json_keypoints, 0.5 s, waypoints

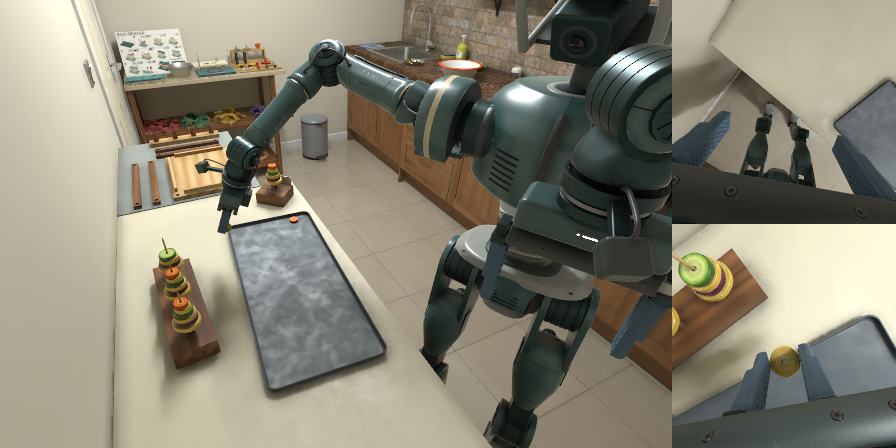R 343 -642 131, 24 -28 -93, -75 -66 0, 31. L 474 81 404, 0 0 -100, 0 -100 0, 110. Base. Camera 807 68 690, -65 -49 -57, -60 80 0
{"right": {"points": [314.0, -609.0, 242.3, 362.5, -625.2, 130.7, 324.2, -659.2, 130.8]}, "left": {"points": [473.8, 81.5, 523.6, 474.1, 16.4, 403.6, 473.8, 146.4, 403.6]}, "base": [0.0, 0.0, 0.000]}

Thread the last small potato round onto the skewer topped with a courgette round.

{"right": {"points": [458.1, -646.4, 294.6, 506.1, -663.9, 183.2, 469.4, -696.5, 183.4]}, "left": {"points": [474.2, 81.5, 523.3, 474.4, 16.4, 403.4, 474.2, 146.4, 403.3]}}
